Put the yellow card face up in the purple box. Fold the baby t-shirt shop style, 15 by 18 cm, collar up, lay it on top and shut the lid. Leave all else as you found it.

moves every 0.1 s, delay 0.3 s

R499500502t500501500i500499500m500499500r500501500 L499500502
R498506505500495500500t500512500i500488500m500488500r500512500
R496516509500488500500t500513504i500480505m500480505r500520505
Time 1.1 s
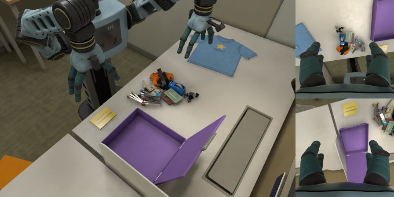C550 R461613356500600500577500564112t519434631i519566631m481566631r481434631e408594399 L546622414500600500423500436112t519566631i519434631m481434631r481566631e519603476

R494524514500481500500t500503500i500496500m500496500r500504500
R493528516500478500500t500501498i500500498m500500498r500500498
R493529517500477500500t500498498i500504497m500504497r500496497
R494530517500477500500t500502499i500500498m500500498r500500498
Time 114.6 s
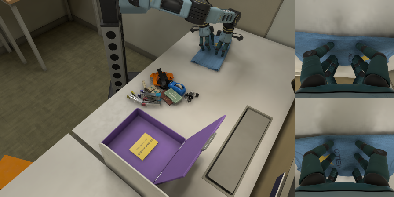C550 R612699508500600500451500413050t519467630i519533631m481533631r481467631e554616466 L594698518533593481549500587049t518533630i519468631m481467631r481533631e556625598

Rt500527491i500460484m500459482r500541483 Lt500474492i500539485m500539484r500461485
Rt500524492i500466485m500466484r500535485 Lt500477493m500532486
Rt500512498i500485495m500485495r500516495 Lt500489498i500515496m500513496r500487496
R499500501t500503502i500497502m500494500r500506500 L499500500t500497502i500501503m500504501r500496501
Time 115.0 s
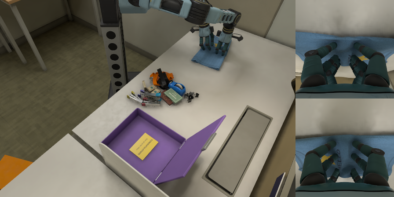C550 R612700508500600500451500413025t519478629i519519628m481518629r481481628e554616467 L594698518532593481549500587027t519524629i519481628m481482628r481519629e556625598

R499501501t500501502i500500502m500497501r500503501 L500501500t500499502i500498503m500501502r500499502
Rt500500501i500501502m500498501r500502501 Lt500500502i500497503m500499502r500501502
R499503500t500500501i500502502m500500501r500500501 Li500497502m500498502r500502501
Rt500499501i500503502m500501501r500499501 Li500496503m500497502r500503502
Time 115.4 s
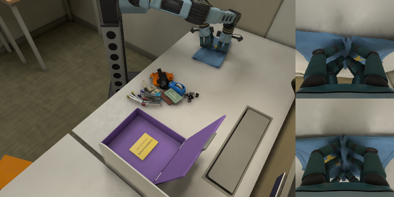C550 R612700508500600500451500413005t519487628i519508626m481509627r481490627e554616467 L594699518533593481549500587004t518514628i519494626m481492626r481508627e556625598

Ri500503502m500501501r500498501 L500503500t500501502m500497502
Ri500503502m500502502r500498502 Li500496503r500503502
Rt500497502i500504502m500503502r500497502 Lt500503501i500495502m500497501r500503501
Rt500493502i500509502m500508502r500491502 Lt500507501i500490502m500492501r500508501
Rt500488502i500515502m500515502r500485502 Lt500512501i500484502m500486501r500514501
Rt500487501i500516502m500516502r500484502 Lt500513502i500483503m500486501r500514501
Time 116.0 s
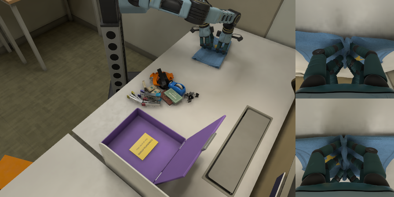C550 R612700508500600500451500413008t519486629i519511629m481511629r481489629e554616467 L594698518533593482549500587007t518514630i519491628m481489629r481512630e556625598

Rt499488501i500514501m500515501r500485502 L500503501t501513502i500483503m500490501
R499504500t499491500i500512501m500512500r500487501 Lt501511501i500484502
R499503500t500494500i500510501m500510500r500489501 Lt501509501i500485502
Rt500496500r500491501 Li500487502
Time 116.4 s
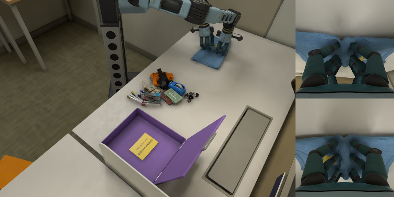C550 R612700508501600500451500413031t519476631i519522630m481522631r481478630e554616467 L594698517533593481549500587026t518523630i519481629m481476631r481525631e556625598

Rt500505499i500493499m500492499r500507499 Lt500496500i500505500m500508498r500493499
Rt500519496i500472492m500471492r500528492 Lt500484496i500524493m500524492r500476492
Rt500529489i500457480m500457480r500543480 L500503501t500473490i500540483m500538482r500462482
Rt500528488i500460477m500460478r500540477 Lt500473489i500539480m500535480r500464480
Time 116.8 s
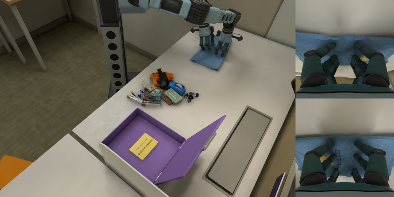C550 R612700508500600500451500413045t518469631i519530631m481532630r481470631e554616467 L594698518532593481549500587042t519529631i519471630m481473631r481527631e556625598

R499501501t500517493i500477487m500476487r500525486 Lt500485495i500521491m500519491r500481491
Rt500510498i500485494m500483493r500517493 L499500500t500492499i500510497m500511496r500489496
R499501501t500505500i500493499m500491498r500509498 L499502500t500496501i500504500m500506500r500495500
R499502500t500502501i500497500m500495500r500505500 Lt500497501i500502501m500503501r500498501
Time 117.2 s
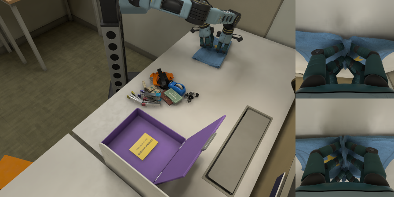C550 R612701508500600500451500413003t518488626i519507625m481509625r481491625e554617467 L594699518532593481549500587003t519513626i519493625m481493625r481507625e556625598

R499503500t500501501i500499501m500498500r500503500 Lt500499501i500500501m500500501r500500501
Rt500500501i500501501m500499501r500501501 L500503500i500499502m500499501r500501501
Rt500499501i500502501m500500501r500499501 Lt500500501i500498502m500498501r500502501
Rt500499501i500502501m500501501r500498501 Lt500501501i500497502m500497501r500503501
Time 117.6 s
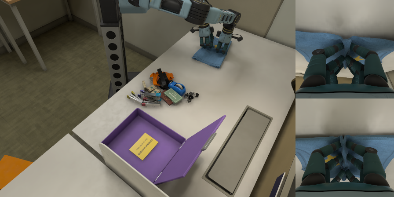C550 R612700508500600500451500413005t518487628i519508627m481510628r481491628e554617467 L594699518533593481549500587005t519513629i519492627m481493628r481508628e556625598

Rt500498501i500503502m500502501r500498501 Li500496502m500497501r500503501
Rt500496501i500506502m500505501r500494502 Lt500504501i500493502m500494502r500506502
R499503500t500493502i500509503m500508502r500491503 Lt500506502i500490503m500491502r500509502
Rt500493502i500510503m500509502r500489503 Lt500507502i500489503m500491502r500509502
Rt500493502i500510502m500508502r500489502 Lt500507502i500489503
Ri500509502m500507502r500490502 Lt501507502i500488503
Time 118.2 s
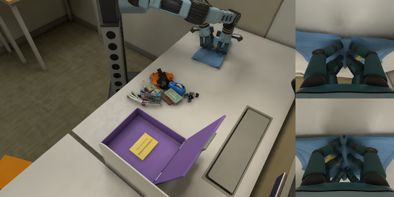C550 R612700508500600500451500413010t518486629i519511629m481513629r481489629e554617467 L594698518533593482549500587008t518514629i519490628m481488630r481513630e556625598

R500503501t501495501i500508501m500506501r500491502 L500503501t501507502i500488503m500498500
Ri500507501m500505501r500492502 Lt501507502i500489503
Rt500504499i500494499m500494499r500504499 Lt500498499i500501500m500506498r500494498
Rt500517494i500475491m500475490r500523491 Lt500489496i500516495m500518493r500482493
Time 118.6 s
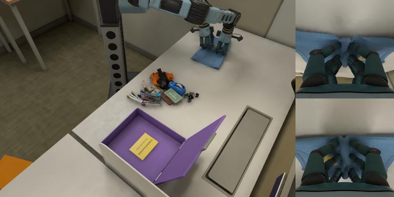C550 R612700508501600500451500413023t518480631i519519630m481519631r481481630e554616467 L594698518533593481549500587018t518518630i519484629m481480631r481520631e556625598

Rt500527488i500461479m500462479r500537480 Lt500481493i500528488m500529487r500472487
R499502500t500525487i500464476m500464476r500536477 Lt500480491i500530484m500529484r500471484
Rt500520490i500471481m500470481r500530481 Lt500480490i500528483m500527483r500473483
R499501500t500518491i500473483m500473483r500527484 L500502500t500483492i500525486m500525486r500476486
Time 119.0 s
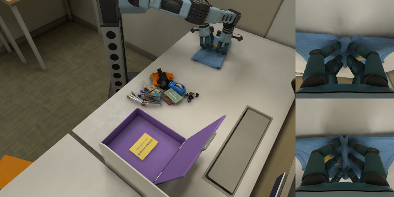C550 R612700508500600500451500413005t519488628i519509627m481509627r481490627e554616467 L594699518532593481549500587009t518513628i519488628m481490628r481510628e556625598

R499502500t500516493i500475486m500475485r500525486 Lt500485493i500523487m500522487r500478487
Rt500515494i500477488m500477487r500523488 Lt500486494i500521489m500521489r500480489
Rt500513494i500480489m500479488r500520489 Lt500488495i500518491m500518490r500482491
R499503500t500512495i500482491m500481491r500518491 L500503500t500489496i500516492m500516492r500484492
Rt500509497i500486494m500485494r500514494 Lt500490497i500514494m500514493r500486493
Rt500507498i500489496m500488496r500511496 Lt500491497i500512495m500512494r500488494
Rt500515493i500478488m500478487r500522488 Lt500484493i500523487m500523487r500477487
R499503500t500524486i500466475m500466474r500534475 Lt500476486i500533476m500532476r500467476
Rt500525485i500465474m500465473r500535474 Li500534476m500533475
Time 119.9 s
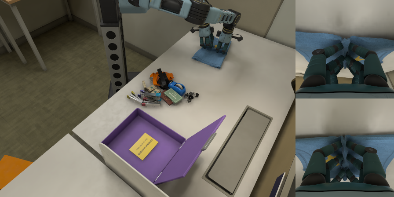C550 R612700508500600500451500413004t519489629i519509628m481509629r481491628e554617467 L594699518533593481549500587004t519511628i519491628m481493628r481508628e556625598

Lt500476486r500467475
Li500534475
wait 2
R498499499 L498499500
R498495498 L497495501
R498492498 L497492501
R498489499 L498489501
R498483500 L498484501
R499478501 L498480501
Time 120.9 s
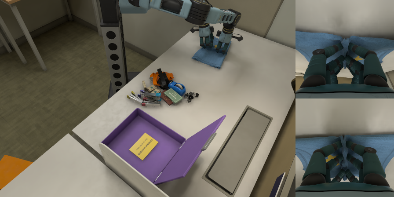C550 R612700507500600500451500413003t518489629i519508628m481509629r481491628e554616466 L594698518532593481549500587003t519511628i519492628m481493628r481508628e556625598

R499475501 L499476501
R499474501 L499474500
R500474500 L499474500
R499474500 L499474501
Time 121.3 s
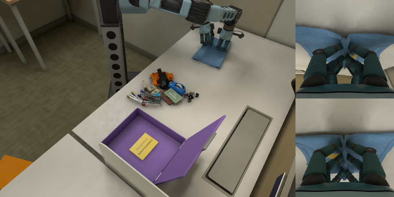C550 R612694507500600500451500413003t518489629i519508628m481509629r481491628e553614464 L593693518533593481549500587003t519511628i519492628m481493628r481508628e557623600

R499474500 L499474501
R499474501 L499474501
R499474501 L499474501
R499474501 L499474501
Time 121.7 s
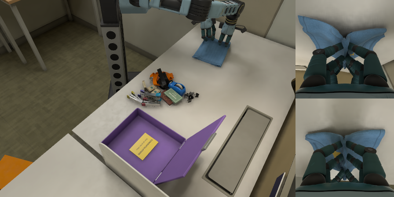C550 R612685507500600500451500413003t518489629i519508628m481509629r481491628e553610462 L593684518533593481549500587003t519511628i519492628m481493628r481508628e558619601

R499474501 L499475501
R499475501 L499475501
R499475501 L499475501
R499475501 L498475501
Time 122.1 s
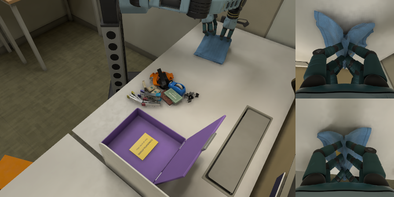C550 R612676507500600500451500413003t518489629i519508628m481509629r481491628e552606461 L593675518533593481549500587003t519511628i519492628m481493628r481508628e558615602

R499475501 L499475501
R499475500 L499476501
R499476501 L499476501
R499475501 L499475501
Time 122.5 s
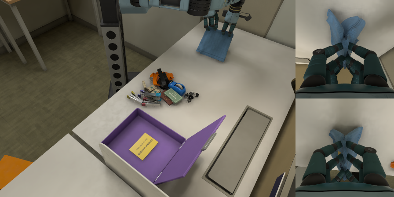C550 R612668507500600500451500413003t518489629i519508628m481509629r481491628e552602460 L593666518533593481549500587003t519511628i519492628m481493628r481508628e559611603

R499475501 L499475501501500500500
R499475501 L499475501
R499475501 L499475501
R499477501 L498477500
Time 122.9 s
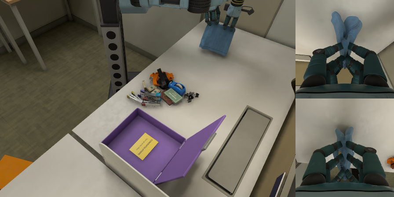C550 R612660507500600500451500413003t518489629i519508628m481509629r481491628e551599460 L593658518533593481549500587003t519511628i519492628m481493628r481508628e559607603

R499483501 L498484501
L498491501
hold
hold
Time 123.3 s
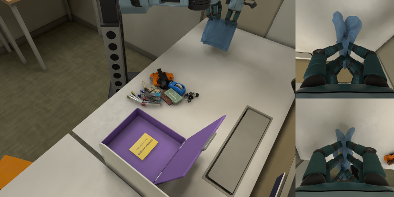C550 R612651507500600500451500413003t518489629i519508628m481509629r481491628e551596460 L593650518533593482549500587003t519511628i519492628m481493628r481508628e559603602

hold
hold
hold
hold
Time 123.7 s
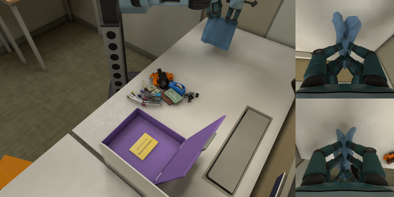C550 R612650507500600500451500413003t518489629i519508628m481509629r481491628e551595460 L593649518533593482549500587003t519511628i519492628m481493628r481508628e559602602

hold
hold
hold
hold
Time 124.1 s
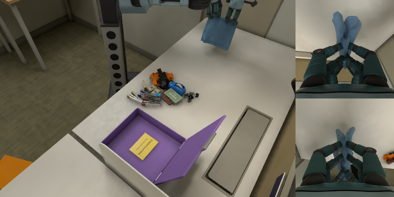C550 R612650507500600500451500413003t518489629i519508628m481509629r481491628e551595460 L593649518533593482549500587003t519511628i519492628m481493628r481508628e559602602

hold
hold
hold
hold
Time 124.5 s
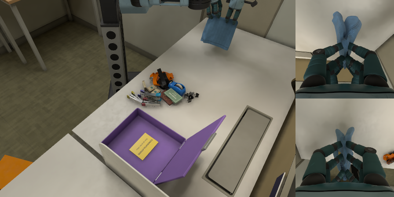C550 R612650507500600500451500413003t518489629i519508628m481509629r481491628e551595460 L593649518533593482549500587003t519511628i519492628m481493628r481508628e559602602

hold
hold
hold
hold
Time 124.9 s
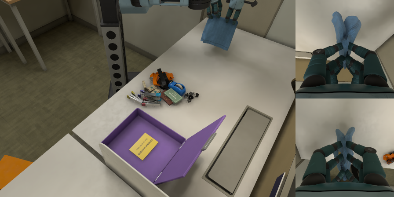C550 R612650507500600500451500413003t518489629i519508628m481509629r481491628e551595460 L593649518533593482549500587003t519511628i519492628m481493628r481508628e559602602

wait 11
R497497503500503500500 L499498505500504500500
R496495505500507500500 L499496510499507500500
R495494506500510500500 L499494513499510500500
R495493507500511500500 L500494515500511500500
R495493507500511500500 L500494514500511500500
R495494507500511500500 L500494513500511500500
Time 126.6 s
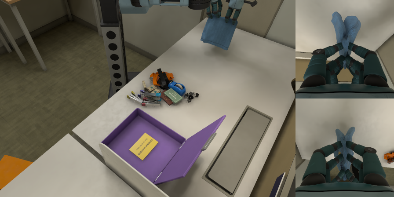C550 R612650507500600500448500414003t518489629i519508628m481509629r481491628e551595460 L593649519532593481552500585003t519511628i519492628m481493628r481508628e559602604

R494494507500511500500 L500494513500511500500
R494494507500511500500e500494503 L500494514500511500500
R494494507500511500500 L500494514500511500500
R494494506500511500500 L500494513500511500500
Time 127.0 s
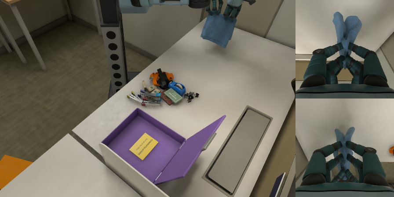C550 R610648510500600500438500422003t518489629i519508628m481508629r481491628e551594461 L594647523529593476563500578003t519511628i519492628m481493628r481508628e559603610

R494493507500511500500 L500494513500511500500
R494493507500511500500 L500494512500511500500r500467475
R494493507500511500500 L501494513500511500500
R494494507500511500500 L501494513500511500500
